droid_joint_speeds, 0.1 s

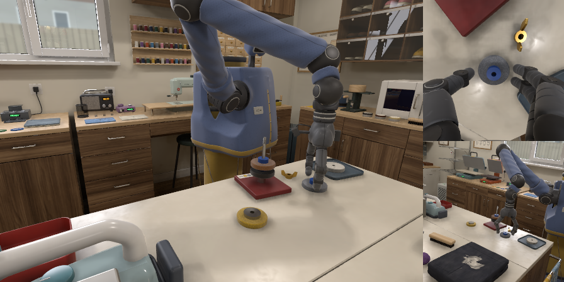R joints -28 134 24 118 -61 27 26, 645 -427 917, 0 0 -100, -49 87 0, 79, tips 0 -52 176, 15 50 178, -15 50 178. Torso joints 495. Base. Camera 920 -1145 1242, -69 67 -29, 69 72 1

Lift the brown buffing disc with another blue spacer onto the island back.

[0.40, -0.03, -0.09, 0.00, -0.23, 0.28, -0.18, 0.47, 0.000, 0.000, 0.000, 0.000, 0.000, 0.000, 0.000, 0.000, 0.000, -0.001, 0.000, 0.000, 0.00]
